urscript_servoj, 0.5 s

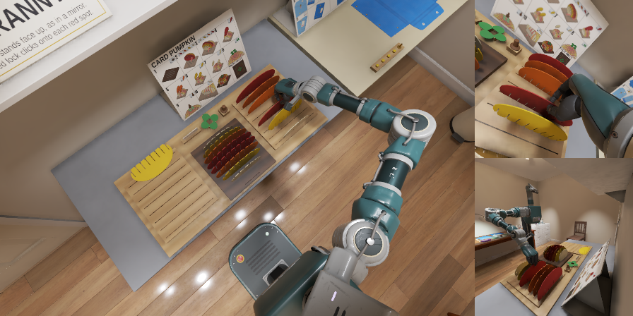R joints 84 77 -108 84 83 -30 13, 553 -463 123, -1 0 -100, 100 1 -1, 0, tips 15 37 124, 16 57 125, 6 44 74, -10 40 66, -22 39 60. Torso joints 766. Base. Camera 272 34 1082, 20 -19 -96, -65 -76 1
servoj([1.4743, 1.3437, -1.8931, 1.4721, 1.4447, -0.5198, 0.2204])
rq_move(255)
set_thumb([0.015, 0.037, 0.124])
set_index([0.016, 0.057, 0.125])
set_middle([0.006, 0.044, 0.074])
set_ring([-0.010, 0.040, 0.066])
set_little([-0.022, 0.039, 0.060])
set_torso([0.766])
set_base([0.000, 0.000, 0.0000])

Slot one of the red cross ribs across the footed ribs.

servoj([1.4649, 1.3398, -1.8940, 1.4674, 1.4422, -0.5098, 0.2227])
set_thumb([0.015, 0.043, 0.123])
set_index([0.017, 0.051, 0.124])
set_middle([0.006, 0.043, 0.073])
set_ring([-0.010, 0.040, 0.065])
set_little([-0.021, 0.038, 0.060])
set_base([0.000, 0.000, 0.0001])
